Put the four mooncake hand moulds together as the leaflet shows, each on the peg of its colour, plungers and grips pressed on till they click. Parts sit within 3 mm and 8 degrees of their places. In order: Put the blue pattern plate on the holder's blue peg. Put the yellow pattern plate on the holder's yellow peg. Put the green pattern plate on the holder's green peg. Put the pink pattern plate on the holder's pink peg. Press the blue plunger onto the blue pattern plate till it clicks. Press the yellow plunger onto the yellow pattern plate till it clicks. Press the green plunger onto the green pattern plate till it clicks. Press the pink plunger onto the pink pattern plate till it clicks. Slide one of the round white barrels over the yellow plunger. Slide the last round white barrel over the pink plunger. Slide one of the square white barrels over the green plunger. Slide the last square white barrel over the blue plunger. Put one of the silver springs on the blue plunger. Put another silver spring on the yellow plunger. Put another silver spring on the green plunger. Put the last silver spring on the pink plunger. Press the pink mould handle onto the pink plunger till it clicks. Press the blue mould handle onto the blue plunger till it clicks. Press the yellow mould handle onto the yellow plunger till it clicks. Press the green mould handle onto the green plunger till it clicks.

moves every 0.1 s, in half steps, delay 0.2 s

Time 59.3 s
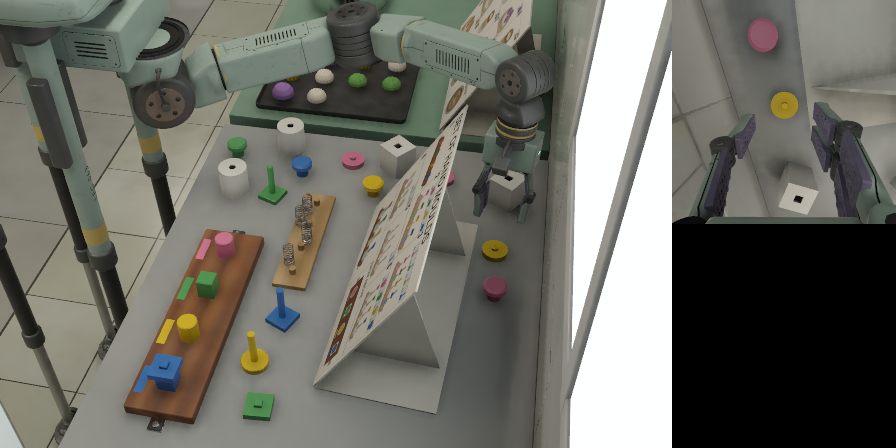C544 R562742511495599489410500543060e502699580

hold
hold
Re495474501
Re490448501
Re487440499
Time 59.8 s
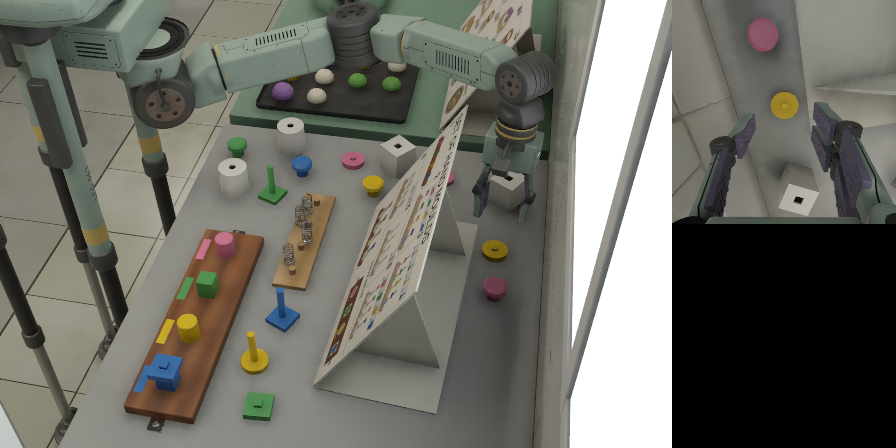C544 R562743511495599489410500543060e502699580

Re485440493
Re484442488
Re482442484
Re482446480
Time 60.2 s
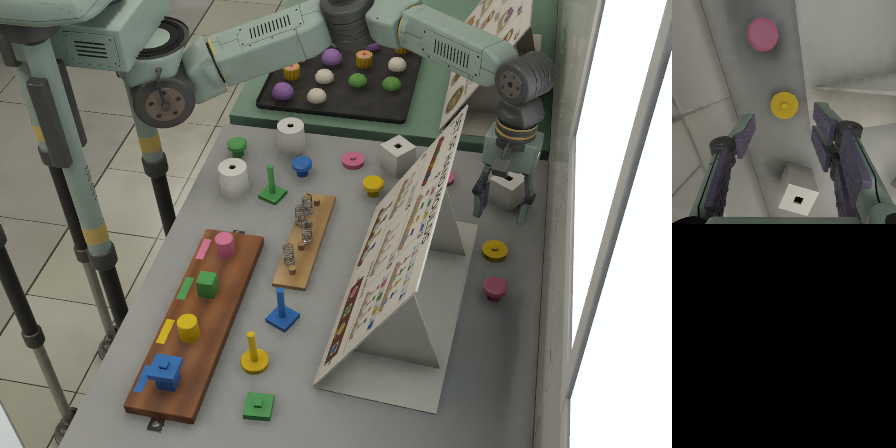C544 R562743511495599489410500543059e499688580

Re483450478
Re482454475
R500500500e483456471
Re487470478
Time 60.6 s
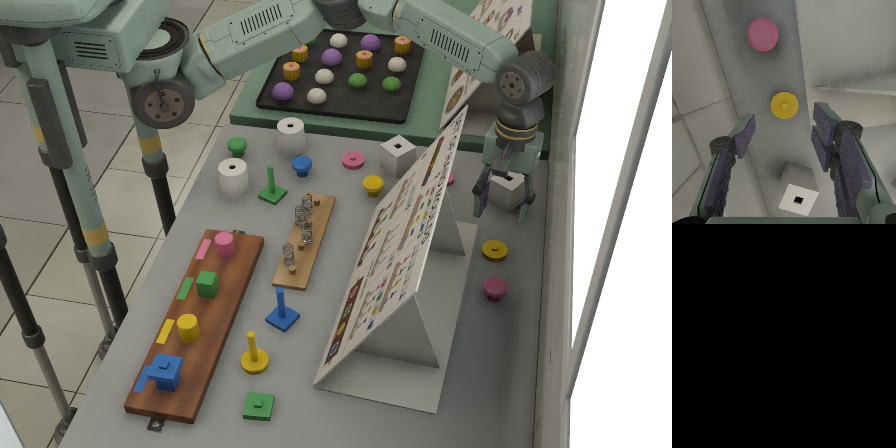C544 R562743511495599489410500543059e496676576

hold
hold
R500500500
hold
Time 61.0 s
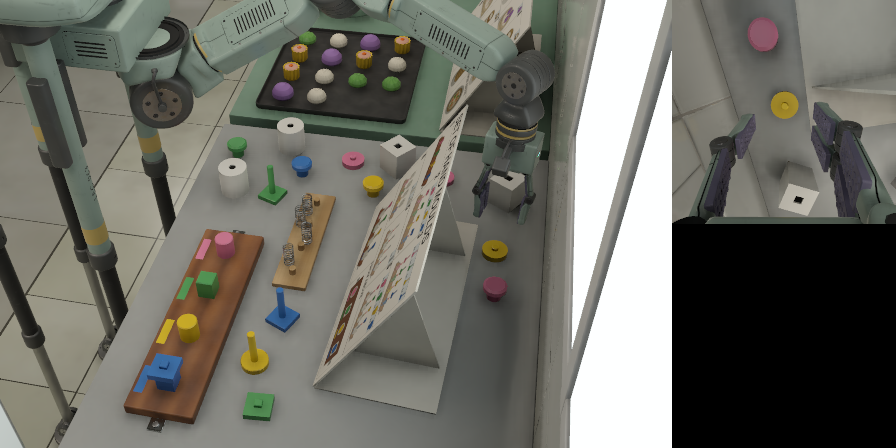C544 R562743511495599489410500543059e493670571

R500502500
R500526500e508518510
R498554499e518540520
R499576502e525560529
R499580502e526570530
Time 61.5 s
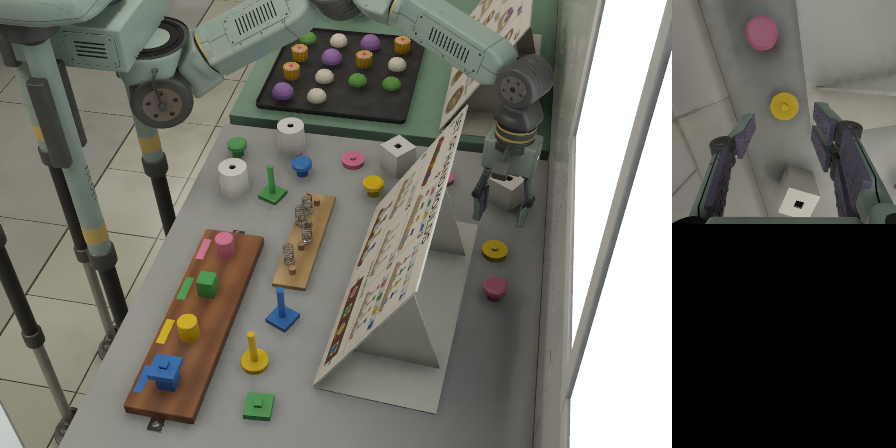C544 R562746511495599489410500543059e494671572

R498572499e522566525
R500552500
R500526500
R499516502
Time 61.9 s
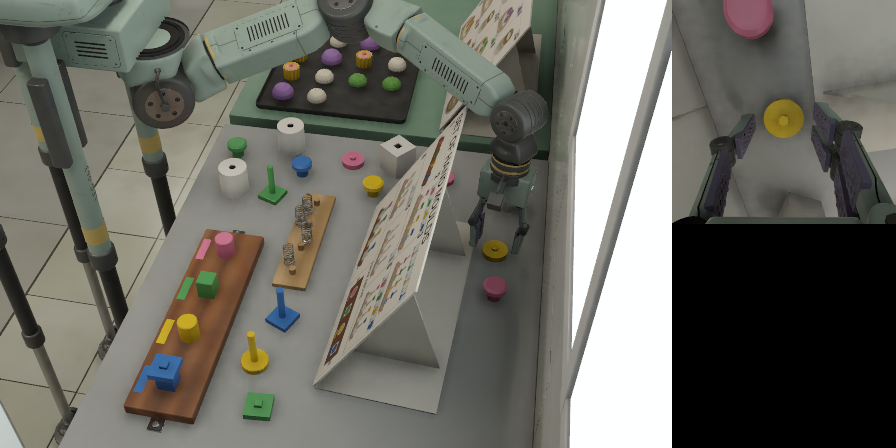C544 R561762511495599489410500543060e499685578

R499512502
R499510502501500503500
hold
hold
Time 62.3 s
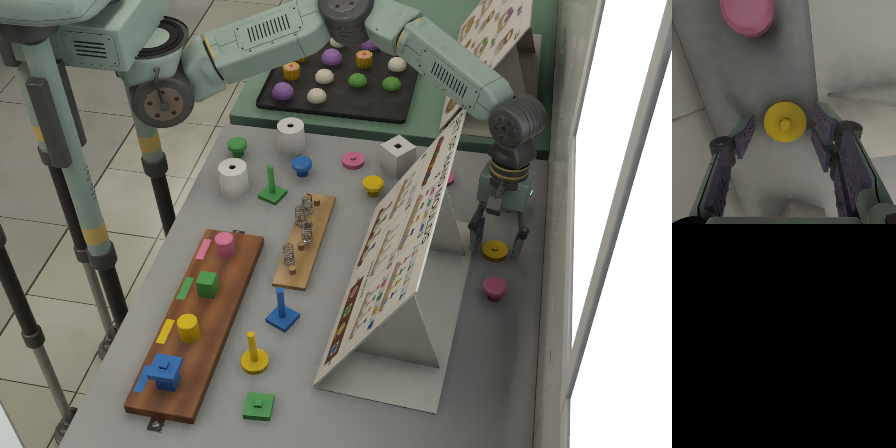C544 R562763511496599489410501543060e499686578

R497510501502500501480
hold
hold
hold
hold
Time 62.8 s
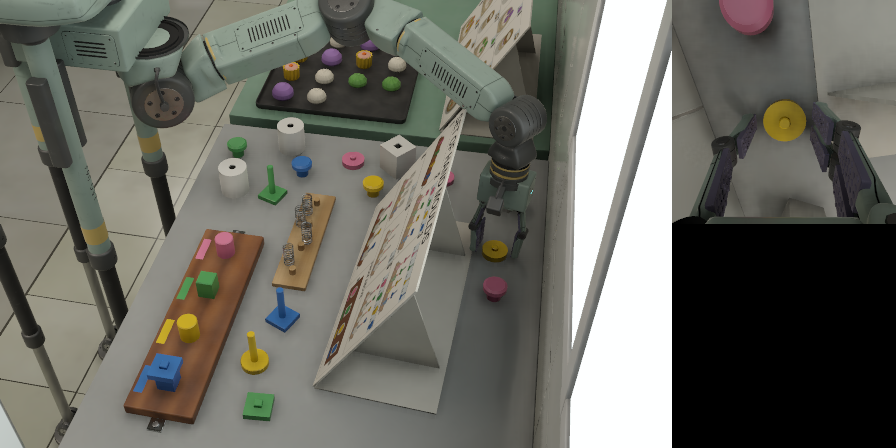C544 R562763511496599489409501542051e499686578

R498508499
R498504499
R498484499499500502494
R498456499
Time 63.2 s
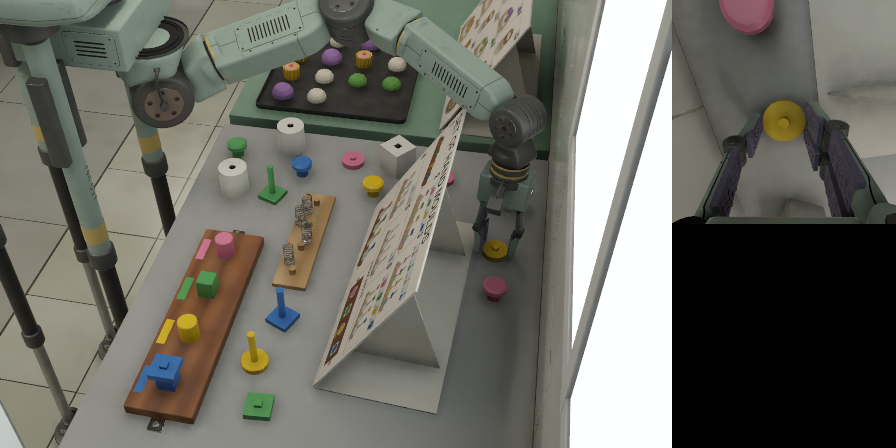C544 R562763511496599489409501542044e499686578

R498420499e490474501
R498398499e493478500
R496392500e497488501
R494394499e499496497
